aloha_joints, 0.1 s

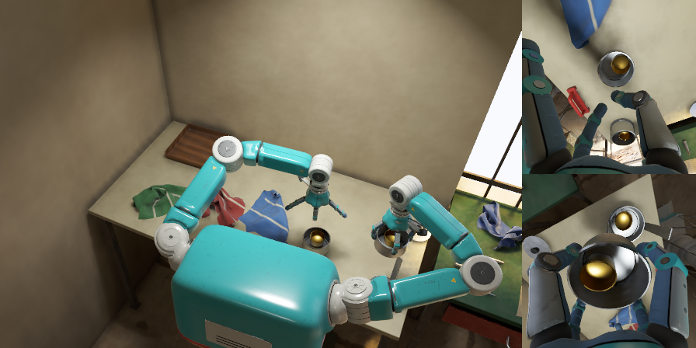R joints 85 90 -52 124 -66 102 133, 350 -329 243, 0 -1 -100, -27 96 -1, 92, tips 0 -53 123, 54 0 123, 0 52 123, -52 0 123. L joints 117 19 -81 81 -67 85 95, 397 -73 198, 0 0 -100, 98 18 0, 13, tips 0 13 123, 96 0 109, 0 -13 123, -96 0 109. Torso joints 333. Base. Camera -667 -269 1460, 66 24 -71, 35 -94 0
[2.037, 0.329, -1.420, 1.415, -1.175, 1.478, 1.658, 0.10, 0.000, 0.013, 0.123, 0.096, 0.000, 0.109, 0.000, -0.013, 0.123, -0.096, 0.000, 0.109, 1.478, 1.562, -0.899, 2.169, -1.143, 1.778, 2.320, 0.73, 0.000, -0.053, 0.123, 0.054, 0.000, 0.123, 0.000, 0.052, 0.123, -0.052, 0.000, 0.123, 0.333, 0.000, 0.000, 0.000]

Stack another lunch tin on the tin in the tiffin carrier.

[2.037, 0.330, -1.420, 1.417, -1.176, 1.478, 1.659, 0.10, 0.000, 0.012, 0.123, 0.096, 0.000, 0.109, 0.000, -0.013, 0.123, -0.096, 0.000, 0.108, 1.455, 1.682, -0.860, 2.285, -1.071, 1.743, 2.326, 0.62, 0.000, -0.029, 0.120, 0.017, 0.002, 0.117, -0.002, 0.014, 0.115, -0.014, 0.002, 0.115, 0.333, 0.000, 0.000, 0.000]
